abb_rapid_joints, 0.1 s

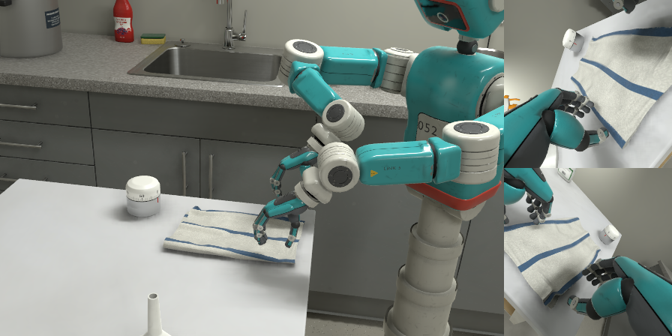R joints 102 29 -107 111 -128 88 -51, 395 -69 974, 18 15 -97, 78 -62 5, 30, tips 10 11 82, 14 51 82, 2 51 82, -8 51 80, -19 52 72. L joints 91 13 -96 51 95 -43 -19, 494 14 958, 15 7 -99, -60 80 -3, 30, tips 10 -11 82, 14 -51 83, 3 -51 83, -9 -51 81, -18 -52 72. Torso joints 381. Camera 996 592 1452, -55 -71 -43, -80 60 4
T_ROB_R: MoveAbsJ [102.1,29.3,-106.7,110.8,-128.5,87.6,-50.9], vmax, fine, tool0;
T_ROB_R: g_MoveTo 30.0;
T_ROB_R: Set_thumb [9.9,11.1,81.9];
T_ROB_R: Set_index [13.9,50.9,82.4];
T_ROB_R: Set_middle [2.3,51.1,82.5];
T_ROB_R: Set_ring [-8.2,51.3,80.5];
T_ROB_R: Set_little [-18.7,52.1,72.0];
T_ROB_L: MoveAbsJ [91.3,13.3,-95.7,51.3,94.6,-43.4,-19.1], vmax, fine, tool0;
T_ROB_L: g_MoveTo 29.9;
T_ROB_L: Set_thumb [9.8,-10.9,82.1];
T_ROB_L: Set_index [14.0,-50.9,82.6];
T_ROB_L: Set_middle [3.0,-50.5,83.1];
T_ROB_L: Set_ring [-8.5,-51.4,80.5];
T_ROB_L: Set_little [-18.5,-52.1,72.2];
Set_torso [381.2];

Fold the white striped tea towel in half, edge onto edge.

T_ROB_R: MoveAbsJ [102.2,29.4,-106.7,110.8,-128.5,87.7,-50.9], vmax, fine, tool0;
T_ROB_R: g_MoveTo 30.7;
T_ROB_R: Set_thumb [9.7,11.0,81.9];
T_ROB_R: Set_index [13.5,51.0,82.5];
T_ROB_R: Set_middle [2.4,50.6,82.3];
T_ROB_R: Set_ring [-8.6,50.8,80.7];
T_ROB_R: Set_little [-18.6,52.2,72.0];
T_ROB_L: MoveAbsJ [91.6,12.3,-96.3,50.0,93.7,-44.0,-14.7], vmax, fine, tool0;
T_ROB_L: g_MoveTo 30.2;
T_ROB_L: Set_thumb [9.8,-10.6,81.7];
T_ROB_L: Set_index [13.4,-50.6,82.2];
T_ROB_L: Set_middle [3.1,-50.6,83.1];
T_ROB_L: Set_little [-18.4,-52.1,72.2];
